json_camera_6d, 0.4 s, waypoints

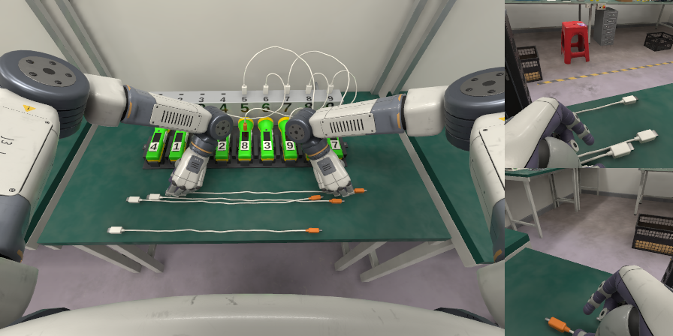R 269 48 640, 60 39 70, 14 81 -57, 10, tips 15 29 125, 15 65 125, 7 43 74, -10 40 66, -22 39 60. L -229 49 638, -62 43 66, 3 -82 57, 14, tips 15 -26 125, 15 -67 126, 6 -44 74, -10 -40 66, -21 -39 60. Base. Head 0 55. Camera 604, -1 -57 -82
{"right": {"position": [0.269, 0.048, 0.640], "rotation": [0.789, -0.436, -0.433, 0.139, 0.813, -0.565], "gripper": 0.010, "thumb": [0.015, 0.029, 0.125], "index": [0.015, 0.065, 0.125], "middle": [0.007, 0.043, 0.074], "ring": [-0.010, 0.040, 0.066], "little": [-0.022, 0.039, 0.060]}, "left": {"position": [-0.229, 0.049, 0.638], "rotation": [-0.786, -0.376, -0.492, 0.033, -0.819, 0.573], "gripper": 0.014, "thumb": [0.015, -0.026, 0.125], "index": [0.015, -0.067, 0.126], "middle": [0.006, -0.044, 0.074], "ring": [-0.010, -0.040, 0.066], "little": [-0.021, -0.039, 0.060]}, "base": [0.000, 0.000, 0.000], "head": [0.000, 0.961]}

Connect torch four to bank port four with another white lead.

{"right": {"position": [0.264, 0.047, 0.638], "rotation": [0.785, -0.439, -0.437, 0.139, 0.813, -0.566], "gripper": 0.010, "thumb": [0.015, 0.029, 0.125], "index": [0.015, 0.064, 0.126], "middle": [0.007, 0.044, 0.074], "ring": [-0.010, 0.040, 0.065], "little": [-0.021, 0.039, 0.059]}, "left": {"position": [-0.234, 0.050, 0.639], "rotation": [-0.790, -0.372, -0.488, 0.032, -0.819, 0.573], "gripper": 0.014, "thumb": [0.016, -0.026, 0.125], "index": [0.015, -0.066, 0.126], "middle": [0.006, -0.044, 0.074], "ring": [-0.010, -0.040, 0.065], "little": [-0.021, -0.039, 0.059]}, "base": [-0.001, 0.084, 0.002], "head": [0.000, 0.961]}
